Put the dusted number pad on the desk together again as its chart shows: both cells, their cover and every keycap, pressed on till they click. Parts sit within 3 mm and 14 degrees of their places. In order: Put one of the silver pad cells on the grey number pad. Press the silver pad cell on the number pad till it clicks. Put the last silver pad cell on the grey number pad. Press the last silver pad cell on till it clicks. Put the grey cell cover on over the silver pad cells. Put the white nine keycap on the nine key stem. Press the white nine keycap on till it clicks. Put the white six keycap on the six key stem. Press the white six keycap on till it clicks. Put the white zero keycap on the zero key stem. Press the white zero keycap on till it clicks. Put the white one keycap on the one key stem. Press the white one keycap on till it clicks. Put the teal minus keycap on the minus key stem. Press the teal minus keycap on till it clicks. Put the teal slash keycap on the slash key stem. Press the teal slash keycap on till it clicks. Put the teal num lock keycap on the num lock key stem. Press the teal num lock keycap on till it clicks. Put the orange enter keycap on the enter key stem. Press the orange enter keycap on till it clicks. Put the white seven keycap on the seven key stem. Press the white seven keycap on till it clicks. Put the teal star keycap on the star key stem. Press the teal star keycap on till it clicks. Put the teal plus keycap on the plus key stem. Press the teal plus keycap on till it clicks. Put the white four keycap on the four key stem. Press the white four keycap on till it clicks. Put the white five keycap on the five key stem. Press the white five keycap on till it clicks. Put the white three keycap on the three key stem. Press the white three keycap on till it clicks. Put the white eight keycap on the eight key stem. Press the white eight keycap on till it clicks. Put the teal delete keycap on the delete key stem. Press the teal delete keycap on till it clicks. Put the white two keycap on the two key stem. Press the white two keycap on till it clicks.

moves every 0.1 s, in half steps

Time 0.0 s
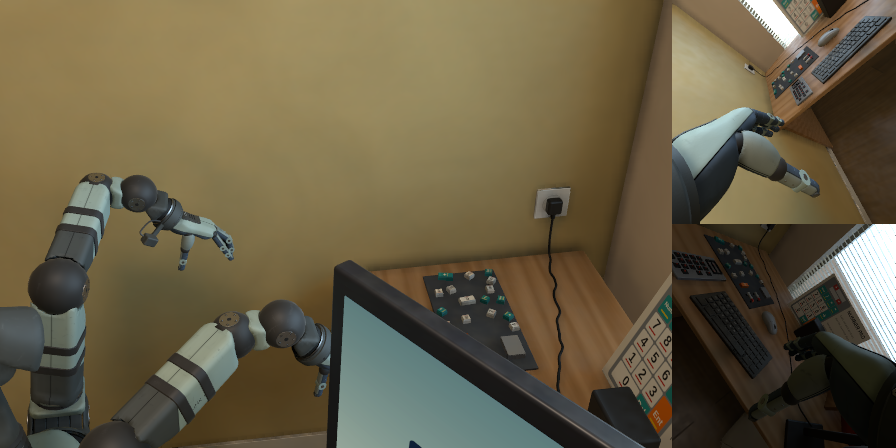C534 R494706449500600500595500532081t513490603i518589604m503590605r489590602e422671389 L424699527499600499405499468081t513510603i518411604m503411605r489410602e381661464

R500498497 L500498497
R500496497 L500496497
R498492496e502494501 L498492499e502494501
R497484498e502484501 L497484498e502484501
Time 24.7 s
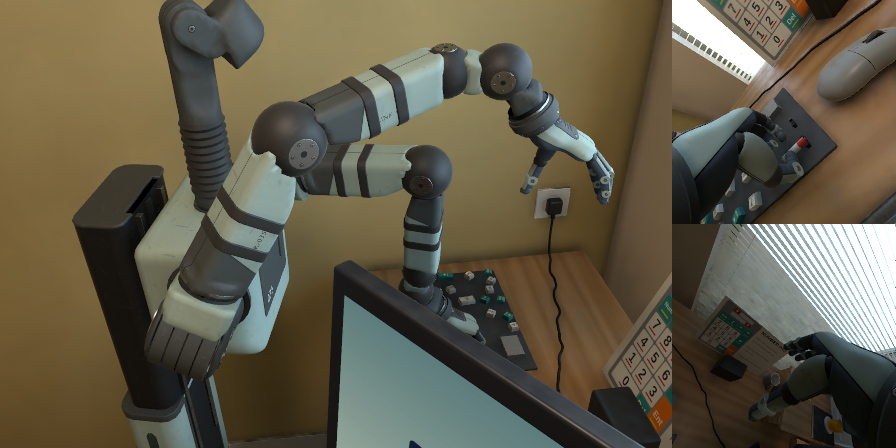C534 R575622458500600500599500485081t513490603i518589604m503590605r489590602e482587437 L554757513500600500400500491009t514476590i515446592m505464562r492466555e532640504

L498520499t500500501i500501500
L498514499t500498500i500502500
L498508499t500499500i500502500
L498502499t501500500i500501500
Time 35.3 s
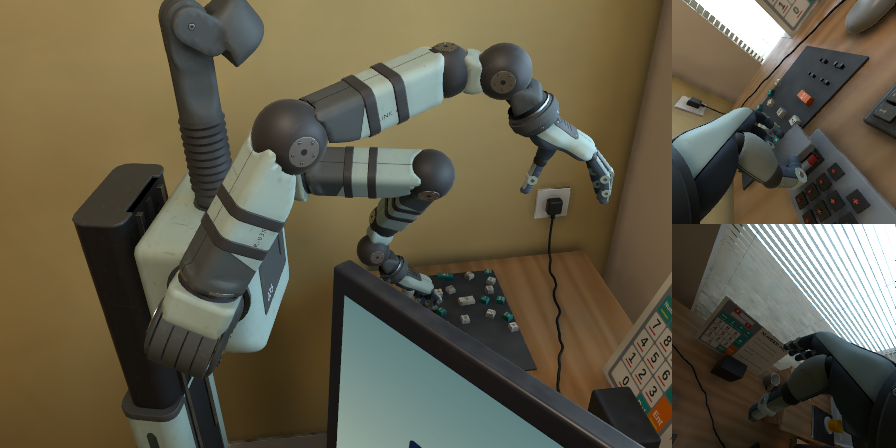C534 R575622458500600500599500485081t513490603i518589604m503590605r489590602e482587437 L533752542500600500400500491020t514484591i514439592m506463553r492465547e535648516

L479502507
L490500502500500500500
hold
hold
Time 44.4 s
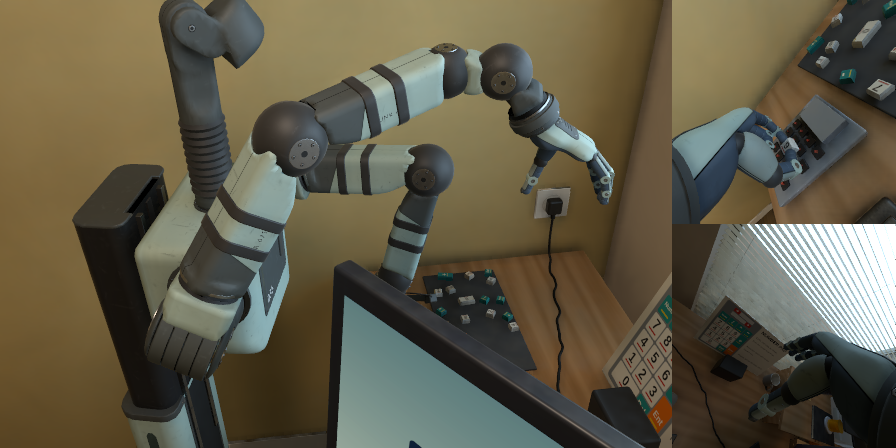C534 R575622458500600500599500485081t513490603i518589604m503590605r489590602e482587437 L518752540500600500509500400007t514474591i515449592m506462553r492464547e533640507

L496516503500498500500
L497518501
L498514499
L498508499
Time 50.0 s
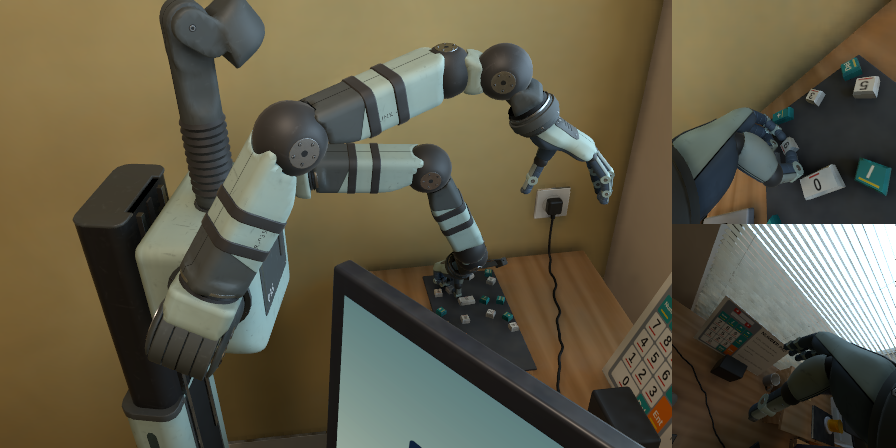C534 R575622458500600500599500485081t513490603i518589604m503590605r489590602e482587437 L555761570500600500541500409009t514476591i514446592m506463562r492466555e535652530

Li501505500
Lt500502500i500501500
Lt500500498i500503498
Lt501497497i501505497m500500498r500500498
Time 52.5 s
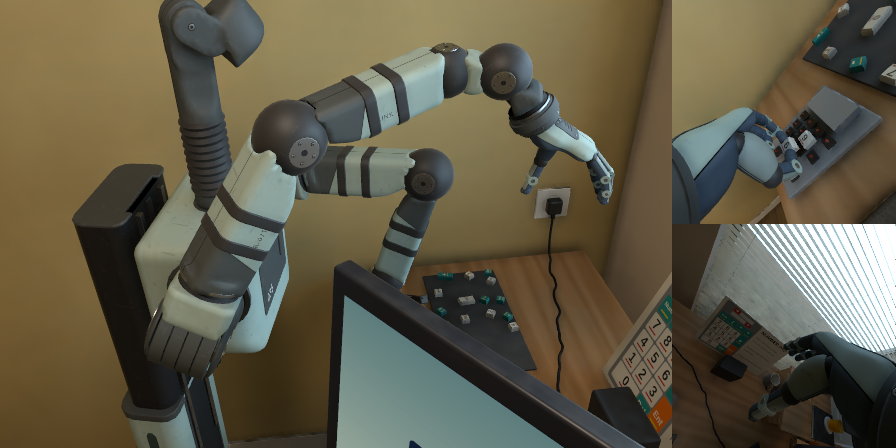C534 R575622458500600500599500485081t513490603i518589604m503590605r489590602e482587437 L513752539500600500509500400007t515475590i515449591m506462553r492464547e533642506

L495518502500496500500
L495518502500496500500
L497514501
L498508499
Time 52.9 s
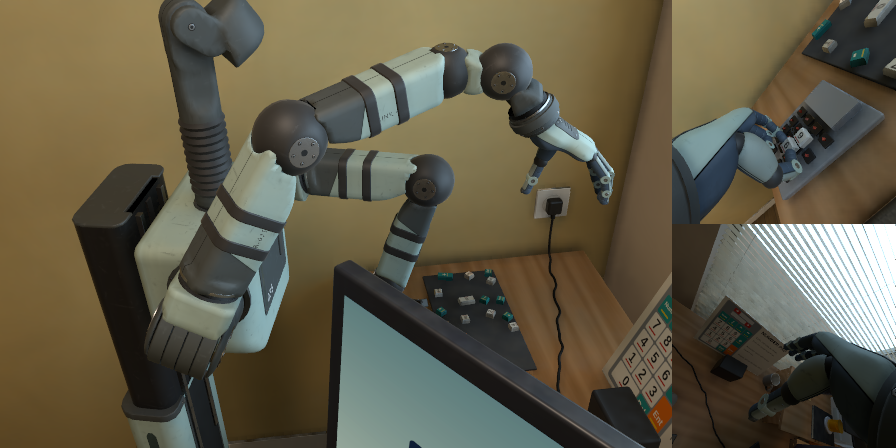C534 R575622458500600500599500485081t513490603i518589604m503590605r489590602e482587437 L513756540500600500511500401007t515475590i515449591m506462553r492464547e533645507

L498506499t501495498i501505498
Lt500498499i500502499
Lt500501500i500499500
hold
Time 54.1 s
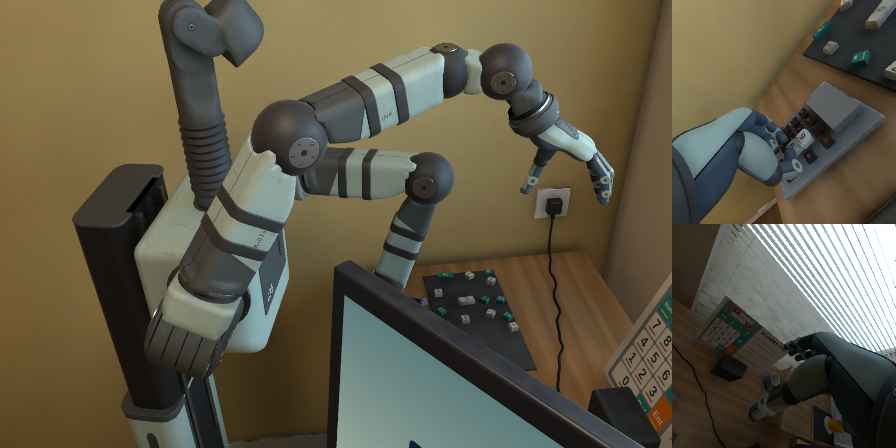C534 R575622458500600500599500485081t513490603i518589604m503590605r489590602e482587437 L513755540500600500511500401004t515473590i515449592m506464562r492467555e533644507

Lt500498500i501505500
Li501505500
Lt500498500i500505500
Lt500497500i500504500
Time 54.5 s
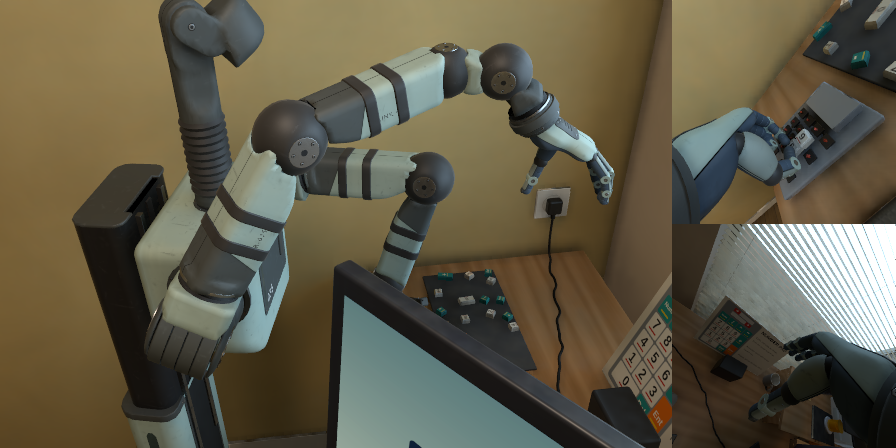C534 R575622458500600500599500485081t513490603i518589604m503590605r489590602e482587437 L513755539500600500511500401000t515471590i516455592m506464562r492467555e533644507

Lt500496500
Lt500496500
L498500499t500496500
L498506499t500496500
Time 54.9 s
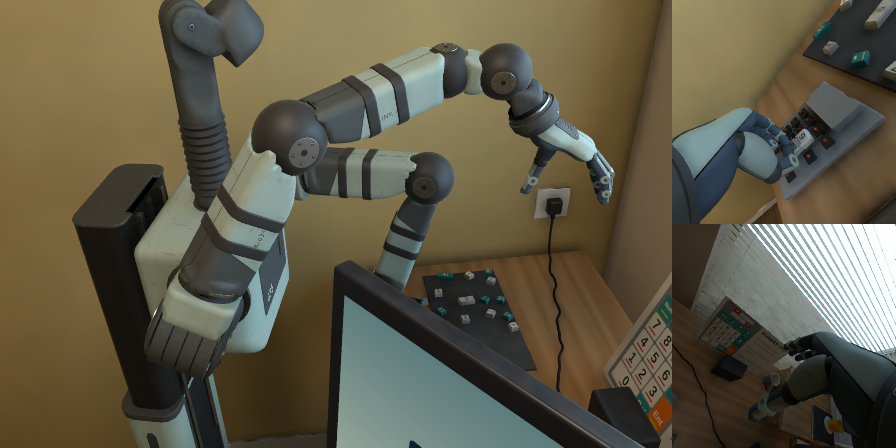C534 R575622458500600500599500485081t513490603i518589604m503590605r489590602e482587437 L513755539500600500511500401000t515467591i516457592m506464562r492467555e533644507

L498512499t500499499i500502499
L498514499t500498498i501504498m500500499r500499498
L499518497t501496497i501505497m500500498r500500498
L499518497t501494498i501507497m500500497r500500497
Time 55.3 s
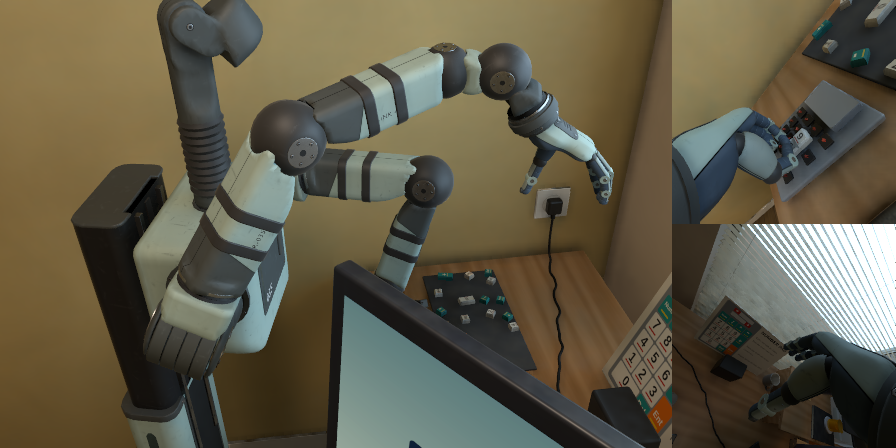C534 R574622458500600500599500485081t513490603i518589604m503590605r489590602e483587437 L513756540500600501511501401000t515467589i516458590m506464561r492466554e533646507

L499514497498500499500t501494498
L499514497m500500497r500500498
Lr500500498
Li499504498m500500497r500500498
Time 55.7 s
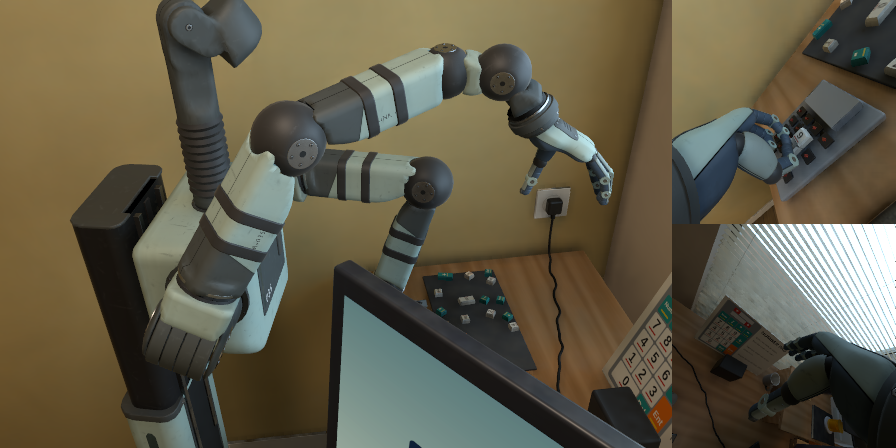C534 R574622458500600500599500485081t513490603i518589604m503590605r489590602e483587437 L513756540500600501511501401000t515467589i518459589m506463557r492466551e533646507

L499504497r500500498
L501492498m500500498r500500498
L514482502t500498499i498501499m500500501r499500500
L527476509500498500500t500506502i497493501m500500504r500500504
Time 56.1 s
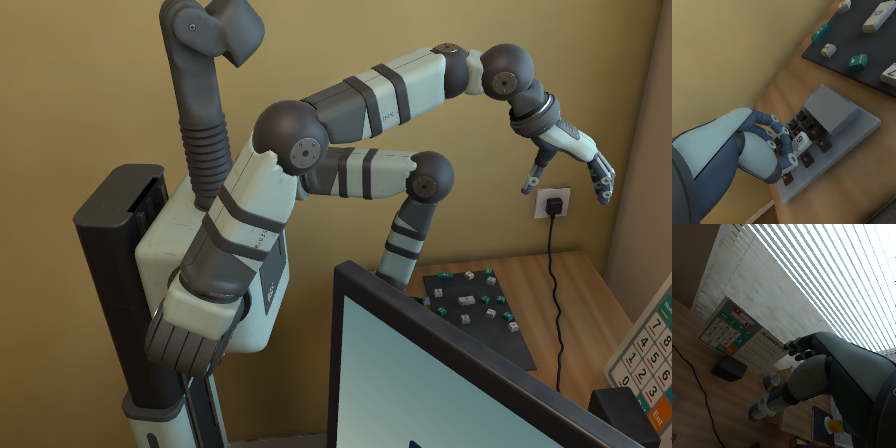C534 R575622458500600500599500485081t513490603i518589604m503590605r489590602e483587437 L515754540500600500511500401000t514467590i517458590m506464556r491466550e533644507

L551476518t500511502i497487501m499500505r500501505
L576480527500496500500t500510502i498487501m499500505r500500505
L601488535500494500500
L618494541500494500500t500503499m500500502
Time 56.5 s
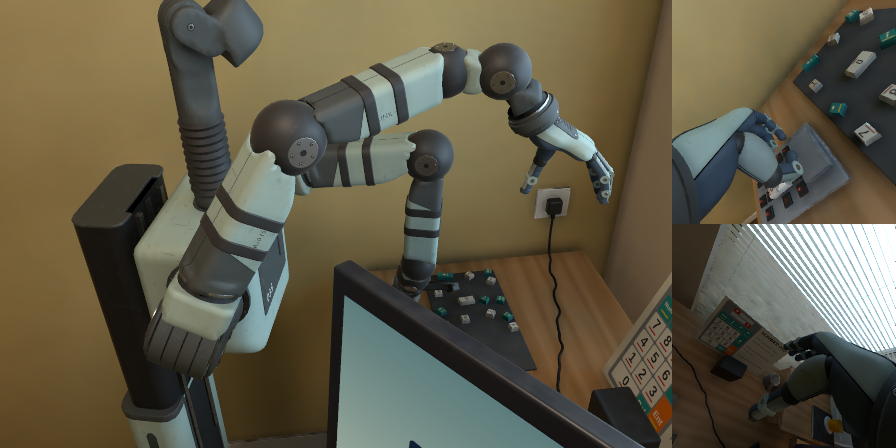C534 R575622458500600500599500485081t513490603i518589604m503590605r489590602e482587437 L532751547500600500515500401010t515477592i515444591m505464562r491466555e534637514

L628500544500496500500t500501499
L623504544501496498500
L606508538501494498500
L590510530
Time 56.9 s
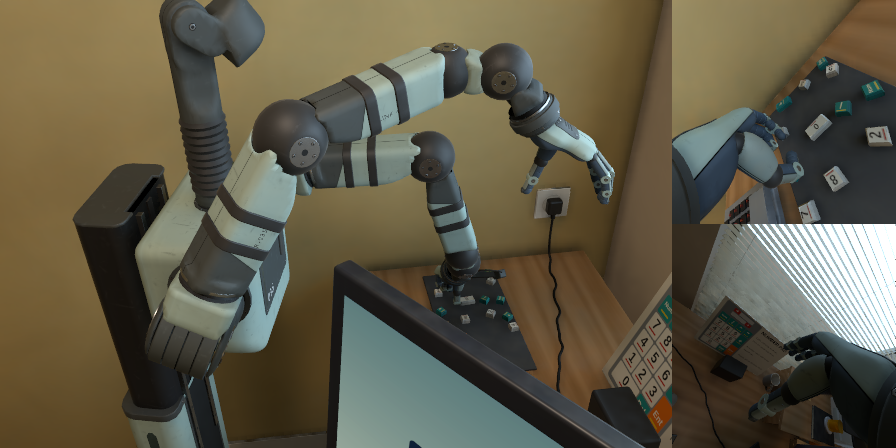C534 R575622458500600500599500485081t513490603i518589604m503590605r489590602e482587437 L554753555500600500519500402011t514478591i515444592m505464562r491466555e535641520

L563512521500498500500
L539512512
L518506504501498498500
hold
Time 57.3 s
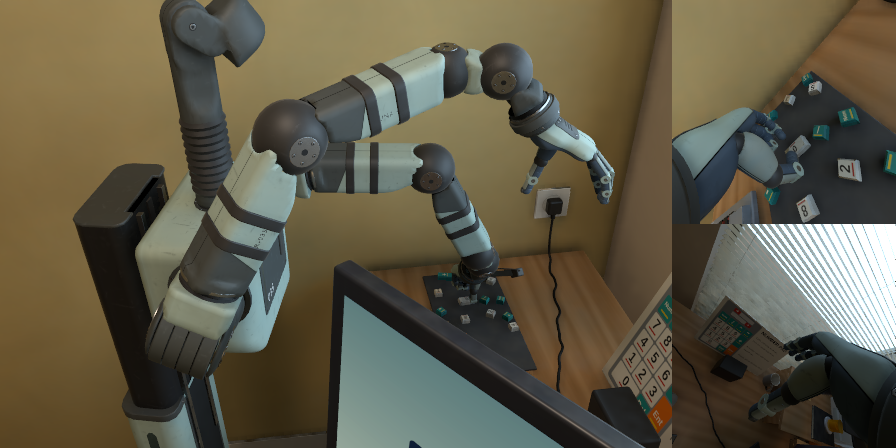C534 R575622458500600500599500485081t513490603i518589604m503590605r489590602e482587437 L564755559500600500521500402011t514478591i515444592m505464562r491466555e535647521

L498498499
hold
L498500499
L496508503500502500500
L493516505500504500500
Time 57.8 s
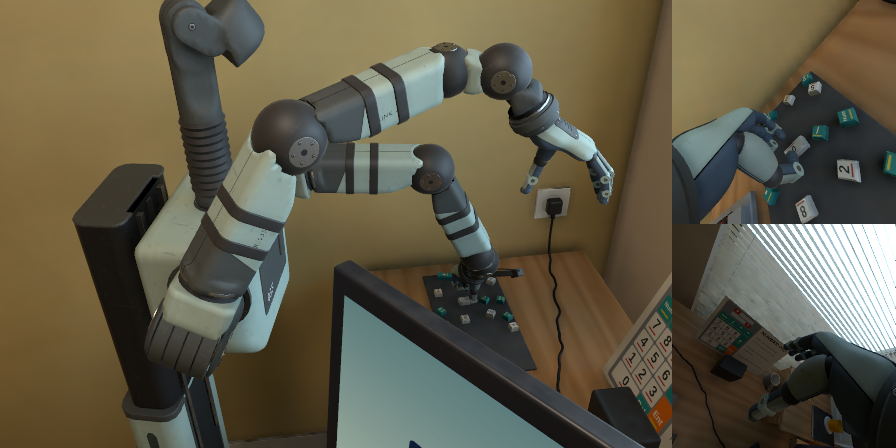C534 R575622458500600500599500485081t513490603i518589604m503590605r489590602e482587437 L564756559500600500520500402011t514478591i515444592m505464562r491466555e535648521

L493520505
L496518500
L498514499
L499508497t500498500i500502500
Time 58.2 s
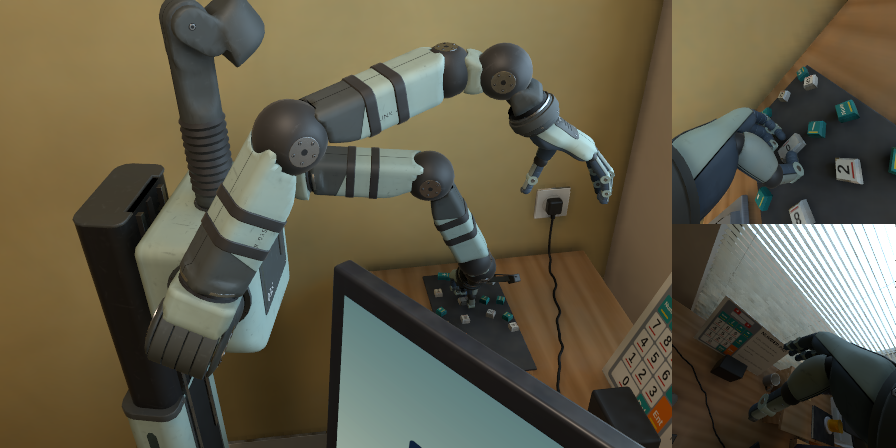C534 R575622458500600500599500485081t513490603i518589604m503590605r489590602e482587437 L563760560500600500519500402011t514478591i515444592m505464562r491466555e535652522

L498502499t500495500i500505500
hold
Li501505500
Lt500503500i500501500
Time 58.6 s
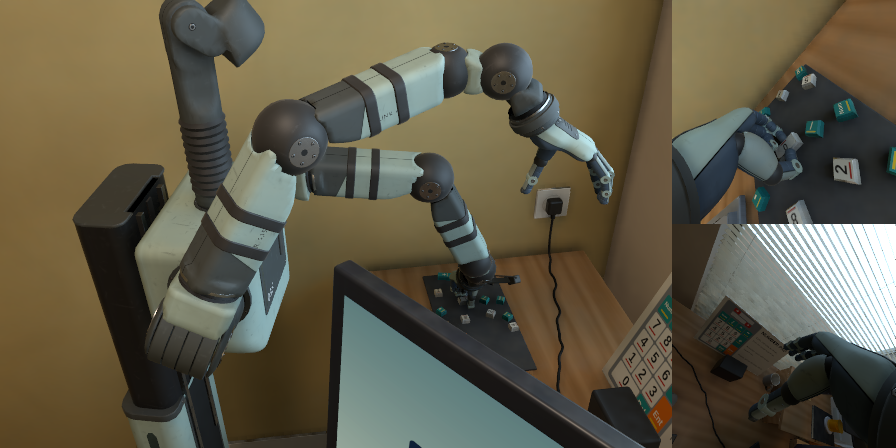C534 R575622458500600500599500485081t513490603i518589604m503590605r489590602e482587437 L564761560500600500519500402006t514474591i515447592m505464562r491466555e535652522

Lt500500498i500503498m500500499
Lt501496497i501504497m500500498r500500498
Li501505497m500500497
L498496499t500495498m500500497r500500497
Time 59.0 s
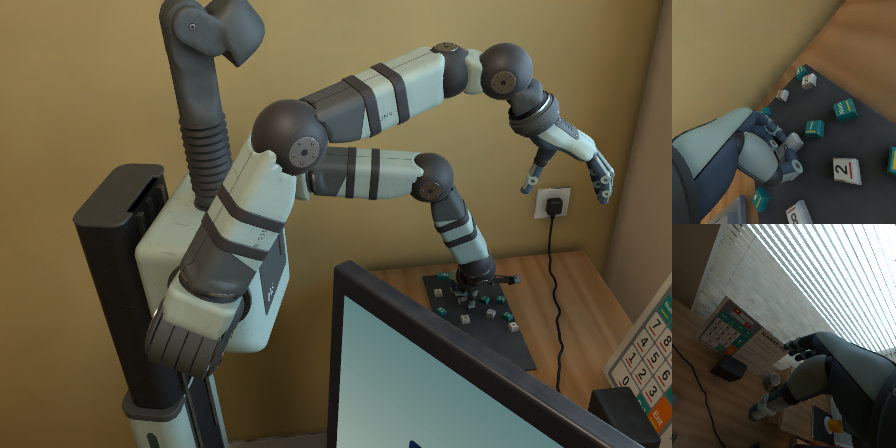C534 R575622458500600500599500485081t513490603i518589604m503590605r489590602e482587437 L563761560500600500519500402006t515475590i515449591m505464560r491466554e535652522

L496488498t500494498i501506498m500500497
L495476497m500500497r500500498
L487464496500492500500r500500498
L472458493500482500500t500493498i501507497m500500497r500500498
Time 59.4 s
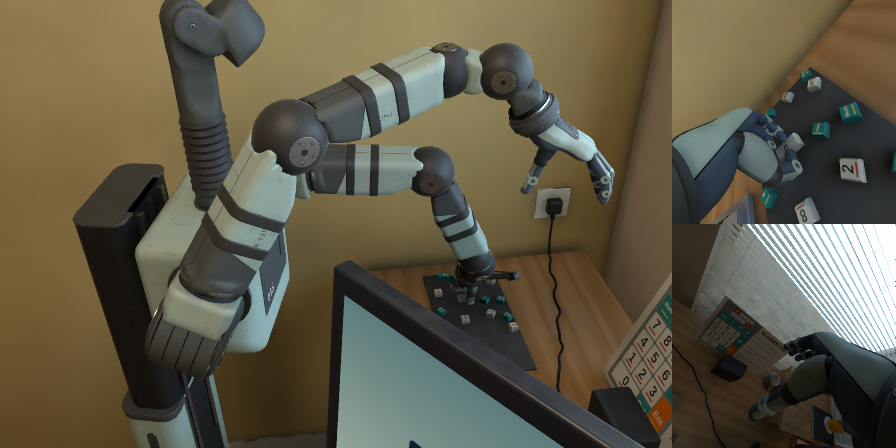C534 R575622458500600500599500485081t513490603i518589604m503590605r489590602e482587437 L562757559500600500521500402006t515475590i515449592m505464557r491466551e535648522

L448460488500464500500
L425468484500450500500t501493497m500500498r500499498
L403482480500434500500
L387494477500422500500m500499499r500499498
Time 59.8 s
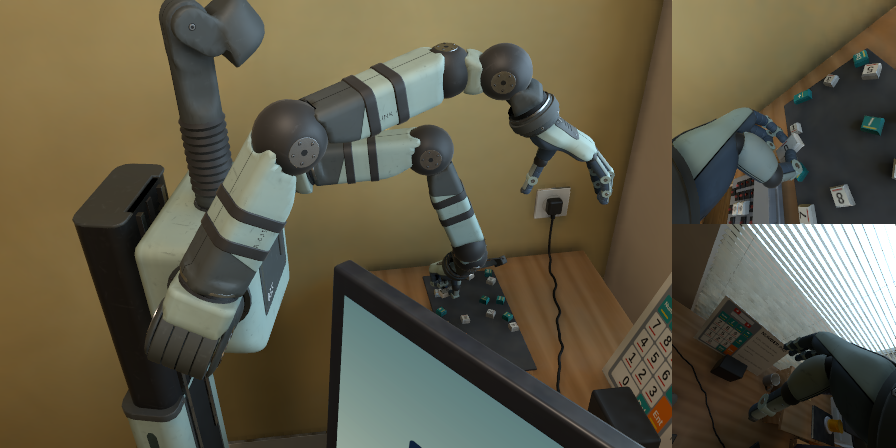C534 R575622458500600500599500485081t513490603i518589604m503590605r489590602e482587437 L548750556501600500552500415006t515475591i515449592m505464554r491465549e535640527

L379498475499416502500
L377500474499416502500e490492582
L377502474497416501500t500493497m500499499r500499499e483496592
L380504473498416499500e474502601
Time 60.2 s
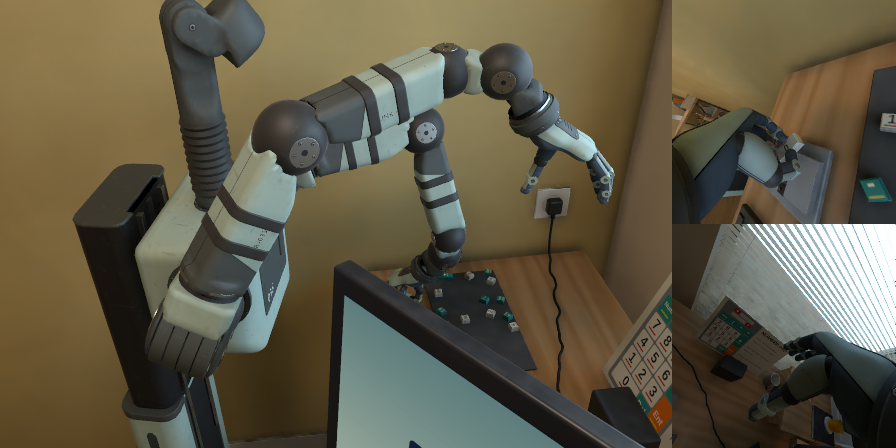C534 R575622458500600500599500485081t513490603i518589604m503590605r489590602e482587437 L523751550500600500591500459007t515475591i515449592m505462553r491465548e532637544

L394504476500426500500e469510602
L414506481499440502500e468518585
L437506488499456502500
L458506491500472500500
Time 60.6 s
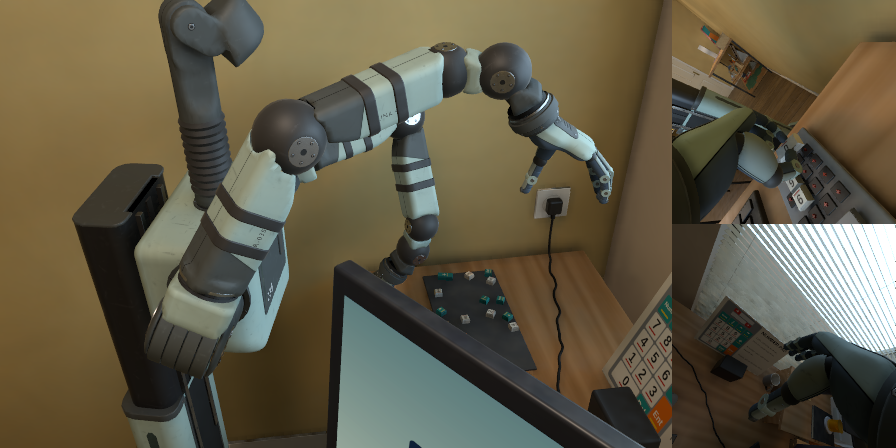C534 R574622458500600500599500485081t513490603i518589604m503590605r489590602e482587437 L505752545500600500600500503007t515475591i515449592m505462553r491464547e525640561

L479502492500486500500
hold
hold
hold
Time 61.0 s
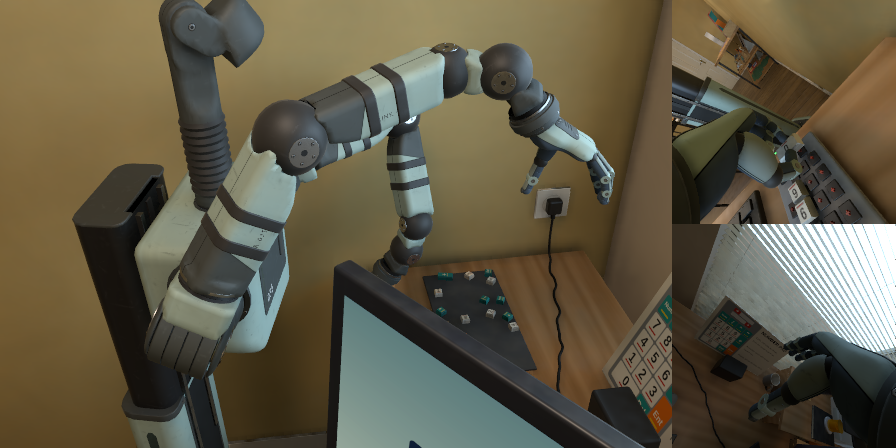C534 R575622458500600500599500485081t513490603i518589604m503590605r489590602e482587437 L503752544500600500600500509007t515475591i515449592m505462553r491464547e524640564

L497508501500498500500
L498518499498496499500
L498518499
L499514497
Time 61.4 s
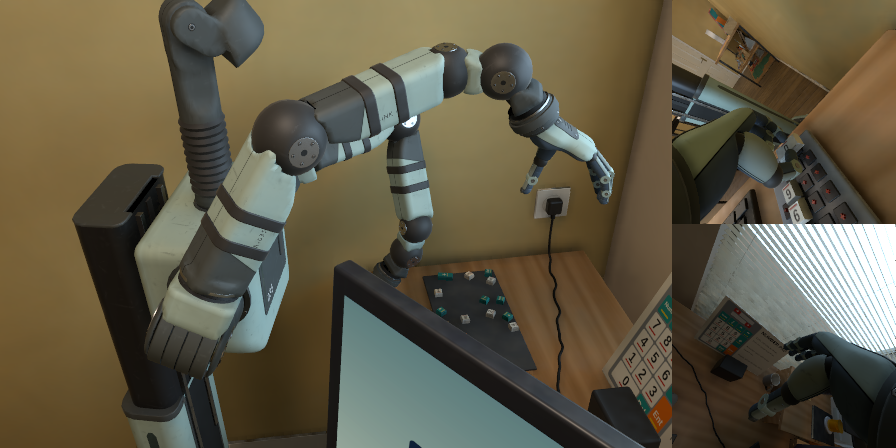C534 R575622458500600500599500485081t513490603i518589604m503590605r489590602e482587437 L503755545500600499599500511007t515475591i515449592m505462553r491464547e524643564

L496508498
L498506499t500495498i501505498
Lt500498499i500502499
Lt500501500i500499500
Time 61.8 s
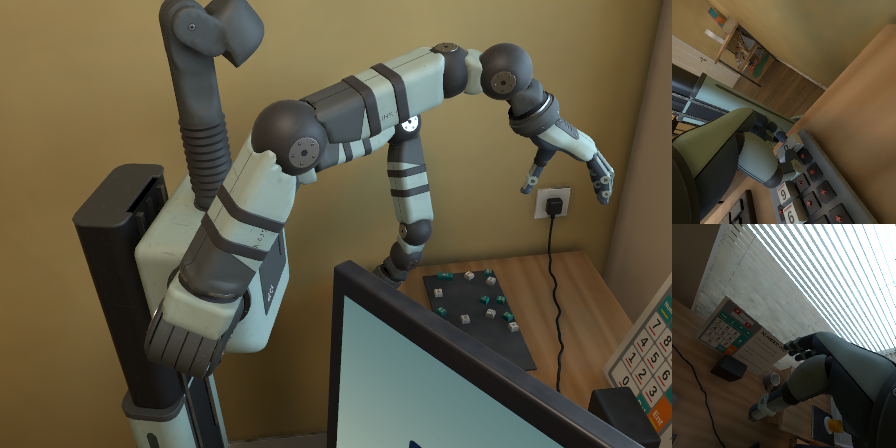C534 R575622458500600500599500485081t513490603i518589604m503590605r489590602e482587437 L503757545500600499599500511007t515475591i515449592m505462553r491464547e525644563

hold
Lt500501500i500499500
Lt500502500i500498500
hold
L499490497t500501500i500498500m500501502r500501502
L499484497t500498500i500502500m500502510r500502508
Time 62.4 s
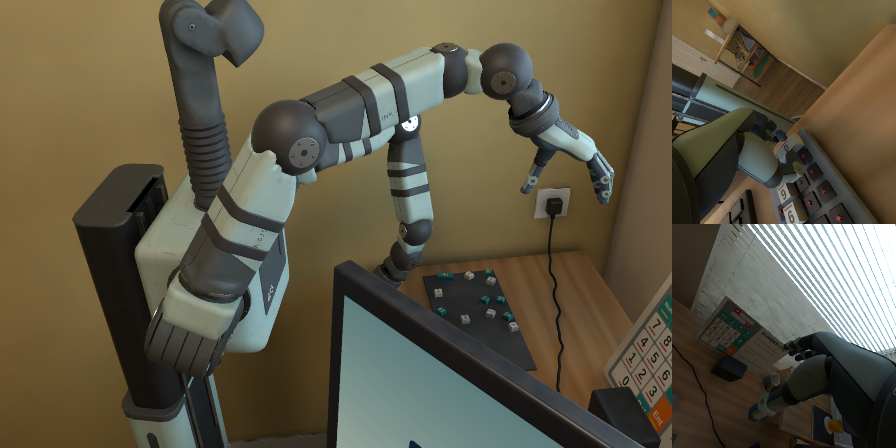C534 R575622458500600500599500485081t513490603i518589604m503590605r489590602e482587437 L503756544500600499599500511010t514477591i515446592m505462553r491464547e524644564

L499486497t500495500i500505500r500502508
L496494498t500495500i500505500
Lt500496500i500505500m500499502
Li501505500
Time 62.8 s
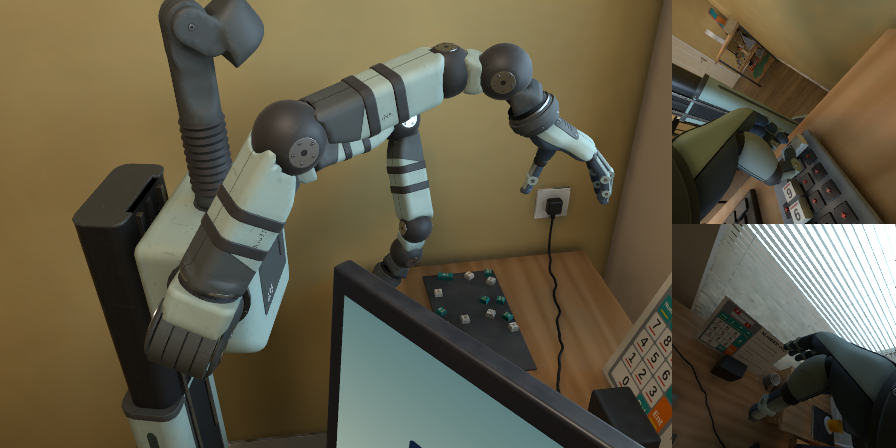C534 R575622458500600500599500485081t513490603i518589604m503590605r489590602e482587437 L503755544500600499599500511002t514472591i515451592m505464562r491466555e524642564

Lt500498500i501505500
Lt500497499i501505499
L498498499t500496500
Lt500496500
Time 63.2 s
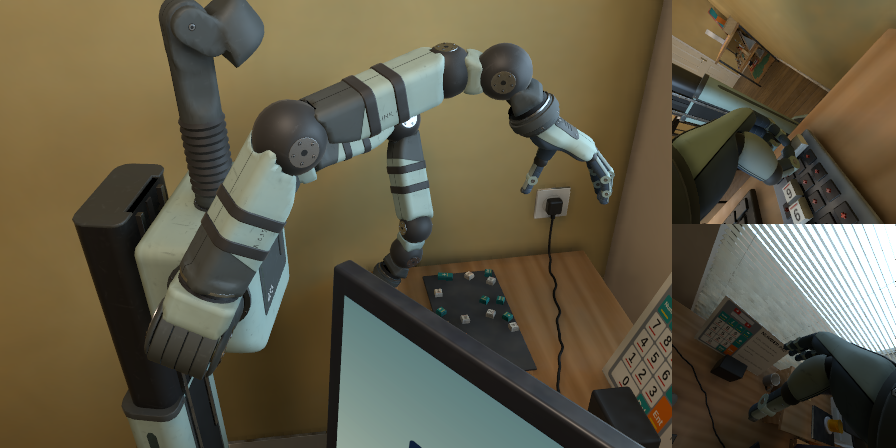C534 R575622458500600500599500485081t513490603i518589604m503590605r489590602e482587437 L503755544500600499599500511000t515469590i516457592m505463562r491466555e524642564

L498504499t500496500
L498512499t500495500
L498516499t500499499i500501499
L499518497t500497498i500504498m500500498r500500499
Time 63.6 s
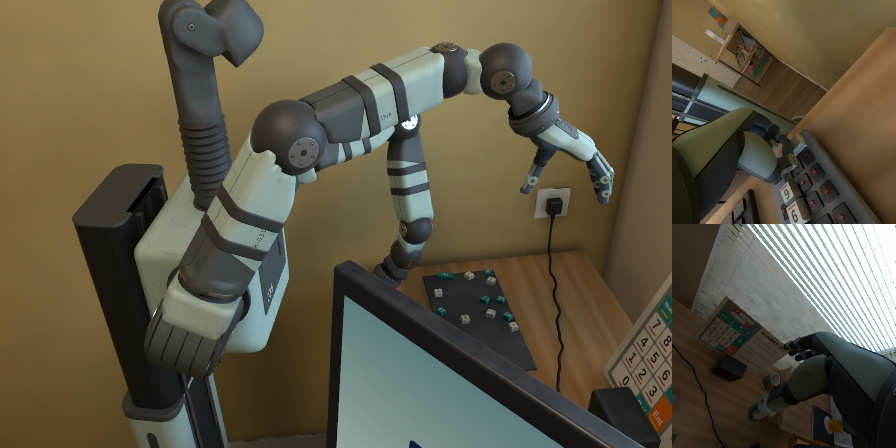C534 R574622458500600500599500485081t513490603i518589604m503590605r489590602e482587437 L503756544500600500599500511000t514466590i516457591m505463563r491466555e524643564

L499518497t501495498i501506498m500500497r500500497
Lt501494498i501506498
Lm500500497r500500498
L502514501501500498500r500500498
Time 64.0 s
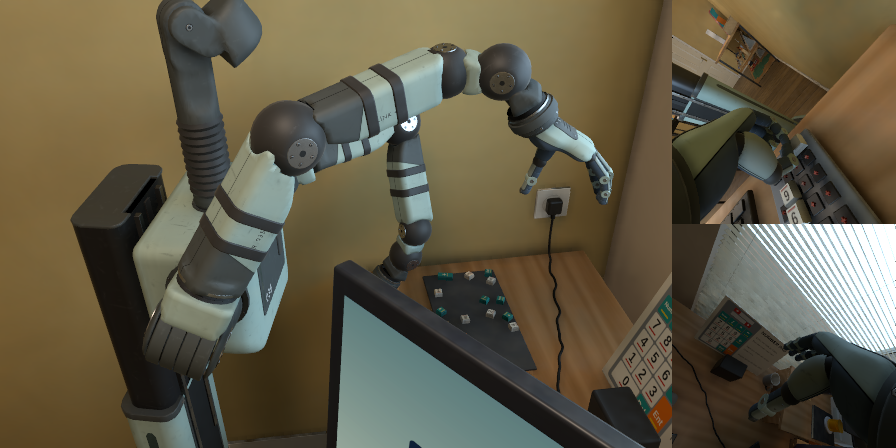C534 R574622458500600500599500485081t513490603i518589604m503590605r489590602e483587437 L502756544500600500599500511000t515467588i518459589m505463559r491466553e525644563

Lm500500497r500500498
hold
L504512502m500500497r500500498
L503502504
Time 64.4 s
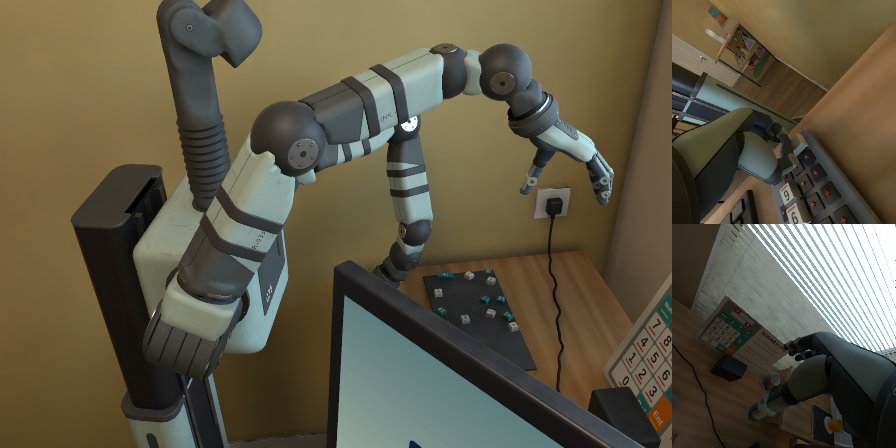C534 R574622458500600500599500485081t513490603i518589604m503590605r489590602e483587437 L502756544500600500599500511000t515467589i518459589m505463555r491466550e525644563

L503492504m500500498r500500498
L512482508t500499500i499501500m500500501r500500501
L523474511t500506502i498493501m500500505r500500504
L546474520t500510502i498486501m500500507r500501505
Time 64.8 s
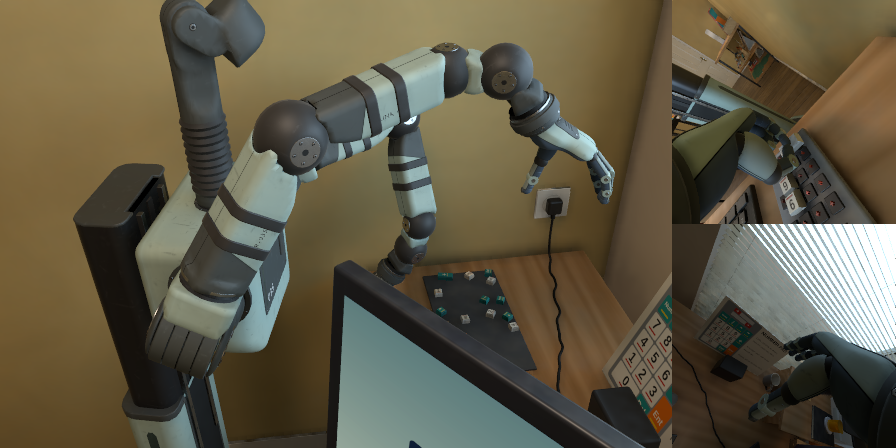C534 R575622459500600500599500485081t513490603i518589604m503590605r489590602e483587437 L505753546500600500599500511000t514468590i517457591m505463556r491466551e524641564

L568480528t500510502i498487501r500500505
L592488540500502500500t500506500m500500503
L606496547t500503499
L612502549500502500500t500501499m500500501
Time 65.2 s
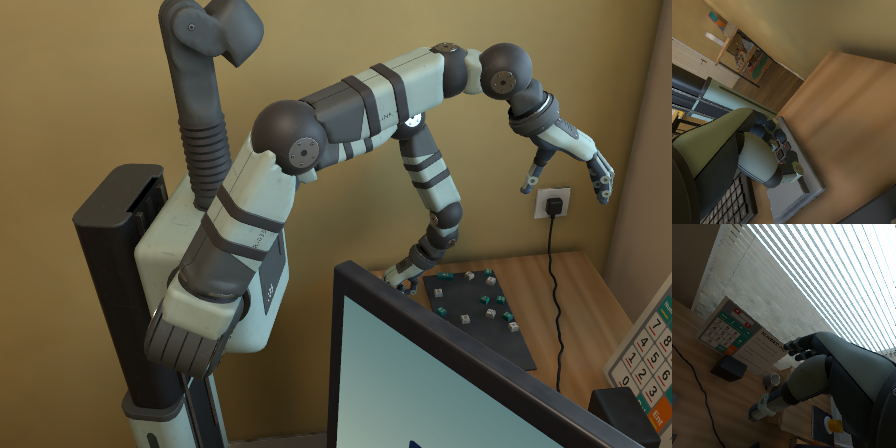C534 R575622458500600500599500485081t513490603i518589604m503590605r489590602e483587437 L526751556500600500599500510011t514477591i515444592m505463562r491467556e526640560

L612504549
L599508543501502498500
L581512534501502498500
L558514523
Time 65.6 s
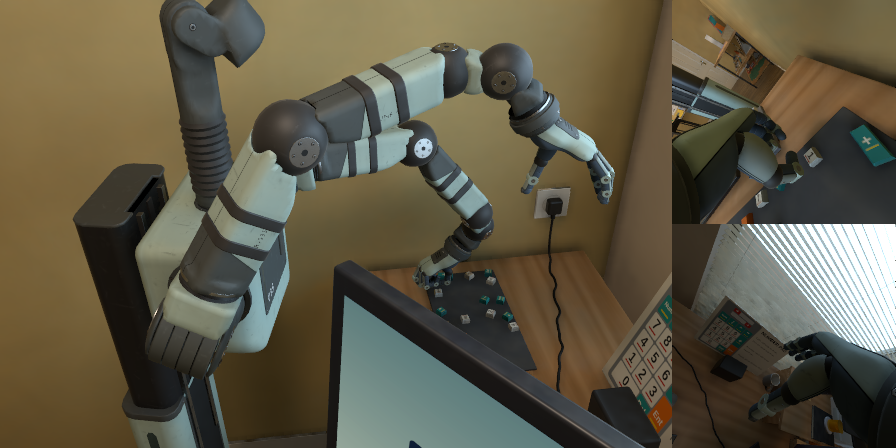C534 R575622458500600500599500485081t513490603i518589604m503590605r489590602e482587437 L546754565500600499600500509011t514477591i515444592m505463562r491466556e531649550

L535512515501502498500
L516508508
L504502502
hold
